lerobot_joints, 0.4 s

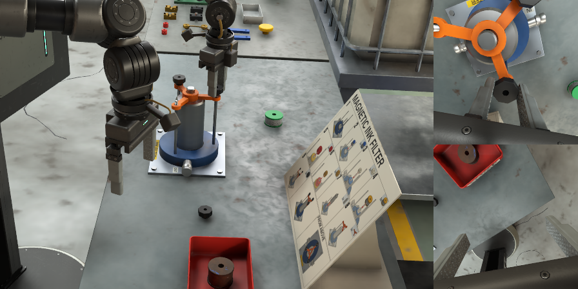R joints 132 24 -129 89 -72 38 148, 563 -267 283, 0 0 -100, 0 -100 0, 110. L joints 126 30 -126 107 -66 25 -27, 516 255 201, 0 0 -100, 17 99 0, 32. Torso joints 661. Base. Camera 1039 -1116 947, -30 80 -53, 92 38 5
{"right_j1.pos": 132.2, "right_j2.pos": 23.8, "right_j3.pos": -129.2, "right_j4.pos": 89.0, "right_j5.pos": -71.7, "right_j6.pos": 38.3, "right_j7.pos": 148.0, "right_grip.pos": 100, "left_j1.pos": 126.2, "left_j2.pos": 29.9, "left_j3.pos": -125.7, "left_j4.pos": 106.7, "left_j5.pos": -65.9, "left_j6.pos": 25.0, "left_j7.pos": -27.2, "left_grip.pos": 30, "t1.pos": 660.5, "forward.pos": 0.0, "left.pos": 0.0, "turn_left.pos": 0.0}

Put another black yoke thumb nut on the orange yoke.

{"right_j1.pos": 132.3, "right_j2.pos": 23.8, "right_j3.pos": -129.2, "right_j4.pos": 88.9, "right_j5.pos": -71.7, "right_j6.pos": 38.4, "right_j7.pos": 148.0, "right_grip.pos": 100, "left_j1.pos": 126.6, "left_j2.pos": 29.6, "left_j3.pos": -126.4, "left_j4.pos": 106.8, "left_j5.pos": -65.2, "left_j6.pos": 25.2, "left_j7.pos": -82.9, "left_grip.pos": 0, "t1.pos": 660.2, "forward.pos": 0.0, "left.pos": 0.0, "turn_left.pos": 0.0}
